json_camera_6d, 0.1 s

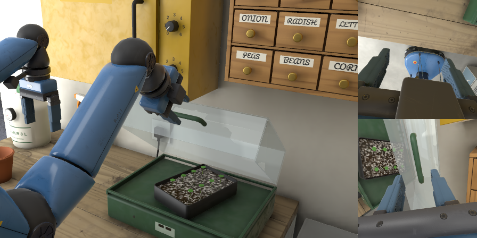R -2 -23 802, 35 36 87, 35 -91 24, 46. L -372 9 953, -3 94 34, 85 20 -48, 94. Camera 612, 3 -94 -34
{"right": {"position": [-0.002, -0.023, 0.802], "rotation": [-0.872, -0.216, 0.440, 0.345, -0.908, 0.239], "gripper": 0.046}, "left": {"position": [-0.372, 0.009, 0.953], "rotation": [0.522, -0.274, 0.808, 0.852, 0.198, -0.484], "gripper": 0.094}}

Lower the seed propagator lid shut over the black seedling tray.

{"right": {"position": [0.000, -0.018, 0.830], "rotation": [-0.871, -0.216, 0.441, 0.346, -0.908, 0.238], "gripper": 0.046}, "left": {"position": [-0.372, 0.010, 0.954], "rotation": [0.522, -0.274, 0.808, 0.852, 0.198, -0.484], "gripper": 0.094}}
